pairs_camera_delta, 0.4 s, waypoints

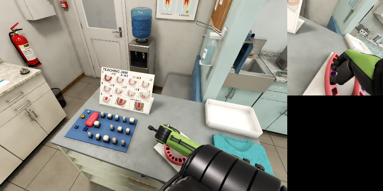R 152 266 785, -2 75 66, 71 -46 53, 20, tips 15 30 125, 23 64 126, 6 64 125, -10 40 66. Base. Head -42 42. Camera 781, 0 -74 -67

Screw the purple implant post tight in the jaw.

position x=-1 y=+3 z=+0 rotation rx=+3.2 ry=-35.5 rz=-34.8 grip=-1 thumb thumb_x=+0 thumb_y=+0 thumb_z=+0 index index_x=+0 index_y=+0 index_z=+0 middle middle_x=+0 middle_y=-1 middle_z=+0 ring ring_x=+0 ring_y=+1 ring_z=-1 | base forward=+0 left=+0 turn_left=+0.0
